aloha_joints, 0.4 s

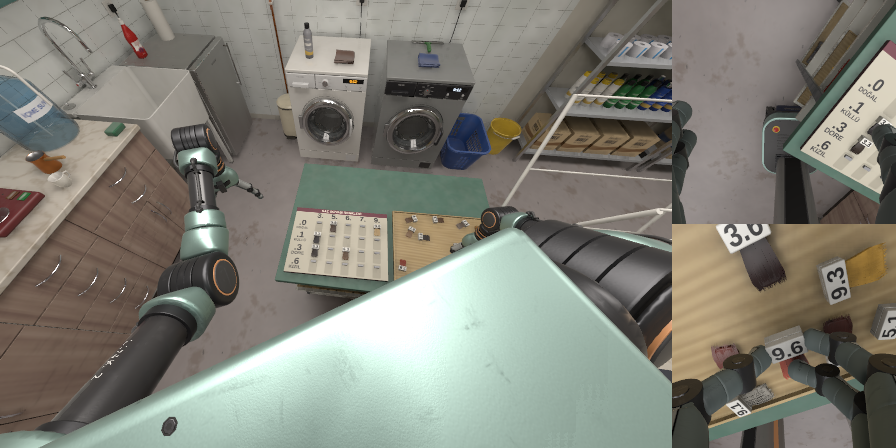R joints -36 61 79 74 -60 127, 192 -570 47, -15 12 -98, -79 -61 5, 16, tips 0 -17 144, 12 21 147, -12 10 143. L joints 44 -17 60 -12 -105 99, 615 91 251, 0 0 -100, 0 -100 0, 126, tips 0 75 145, 12 -74 147, -12 -74 147. Torso joints 945. Base. Head -24 60. Camera 114 -30 830, 45 -20 -87, -41 -91 0
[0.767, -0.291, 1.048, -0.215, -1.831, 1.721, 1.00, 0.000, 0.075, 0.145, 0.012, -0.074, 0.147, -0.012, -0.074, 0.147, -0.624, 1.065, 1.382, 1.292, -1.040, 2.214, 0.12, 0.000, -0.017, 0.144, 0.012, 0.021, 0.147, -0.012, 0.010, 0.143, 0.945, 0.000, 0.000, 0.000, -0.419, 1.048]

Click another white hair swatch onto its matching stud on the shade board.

[0.767, -0.290, 1.049, -0.214, -1.832, 1.720, 1.00, 0.000, 0.075, 0.145, 0.012, -0.074, 0.147, -0.012, -0.074, 0.147, -0.675, 1.114, 1.610, 1.224, -1.071, 2.430, 0.02, 0.000, -0.013, 0.143, 0.012, 0.012, 0.144, -0.012, 0.013, 0.145, 0.945, 0.000, 0.000, 0.000, -0.419, 1.048]
